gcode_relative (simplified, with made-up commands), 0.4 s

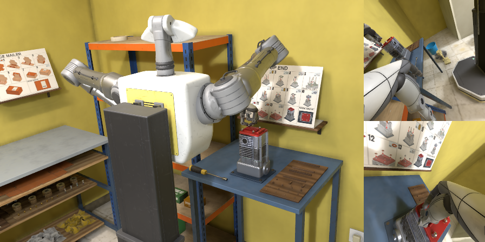R 614 -9 240, -1 1 -100, 52 -85 -1, 0, tips 18 42 123, 19 61 124, 7 48 73, -11 45 65. L 312 360 117, 0 0 -100, -30 95 0, 74, tips 9 10 133, 16 -112 134, 6 -47 81, -11 -43 72. Base. Camera -827 -788 817, 73 61 -31, 62 -78 -8

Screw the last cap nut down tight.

T1 G91 G1 X0.2 Y0.9 Z-0.3 A0.1 B0.0 C-37.8 S0.5
T1 M100 (thumb) 0.5 2.9 -1.8
T1 M100 (index) 0.9 -2.1 -1.4
T1 M100 (middle) 0.0 0.0 -1.0
T1 M100 (ring) 0.0 -0.1 -0.9
T2 G91 G1 X0.0 Y0.0 Z0.0 A0.0 B0.0 C0.0 S73.9
